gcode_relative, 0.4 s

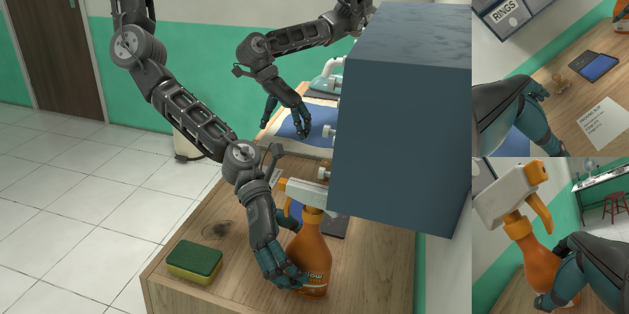R 539 221 70, 20 80 -56, 97 -24 0, 72, tips 15 3 124, 21 90 125, 4 91 125, -12 91 122. L 115 143 107, 4 -2 -100, -35 -94 0, 96, tips 15 12 123, 21 -106 124, 4 -106 125, -13 -107 122. Camera 1013 197 550, -84 -17 -51, -19 98 -2

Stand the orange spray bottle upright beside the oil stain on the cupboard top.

T1 G91 G1 X0.0 Y0.0 Z0.0 A0.0 B0.0 C0.0 S58.4
T1 M100 (thumb) 0.1 6.6 0.0
T1 M100 (index) 0.0 -8.1 0.0
T1 M100 (middle) 0.1 -6.1 0.0
T1 M100 (ring) 0.1 -6.2 0.0
T2 G91 G1 X0.0 Y-0.1 Z0.0
